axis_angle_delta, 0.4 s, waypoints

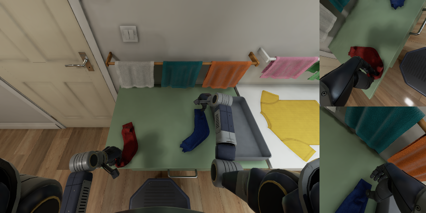R 579 -262 878, 0 0 -100, 100 5 0, 37, tips 15 21 124, 21 73 125, 4 73 125, -13 73 122, -28 76 109. L 246 221 853, -24 13 -96, -86 42 27, 0, tips 8 -49 120, 20 -52 125, 4 -59 127, -13 -49 122, -28 -51 109. Base. Head 0 55. Camera 105 0 1558, 57 0 -82, 0 -100 0

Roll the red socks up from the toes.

right position: 0.0 0.0 0.0; rotation: 1.00 0.07 0.06 0.1; gripper: 3.7; thumb: 0.0 0.0 0.0; index: 0.0 -0.1 0.0; middle: 0.0 0.0 0.0; ring: 0.0 0.0 0.0; little: 0.0 -0.1 0.0
left position: 0.2 -0.1 0.1; rotation: 0.38 0.91 -0.17 3.9; thumb: 1.1 -2.3 -1.3; index: -0.1 1.7 -0.8; middle: 0.1 1.3 -0.7; ring: 0.0 0.0 0.0; little: 0.0 0.0 0.0
base: 0.0 0.0 0.0
